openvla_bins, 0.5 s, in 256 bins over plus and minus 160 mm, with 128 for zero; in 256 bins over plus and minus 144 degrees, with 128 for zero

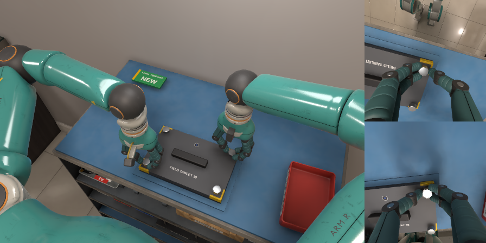R 130 77 753, 3 62 79, 89 35 -31, 12, tips 0 -14 146, 12 14 147, -12 17 147. L -98 102 744, 4 60 80, -98 -14 16, 11, tips 0 14 146, 12 -15 147, -12 -14 147. Base. Camera 700, -4 -61 -79

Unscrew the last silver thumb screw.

129 129 126 126 99 91 0 128 136 124 128 120 125 128 121 125 129 130 127 126 99 90 0 128 122 126 128 132 127 128 132 126 128 128 128
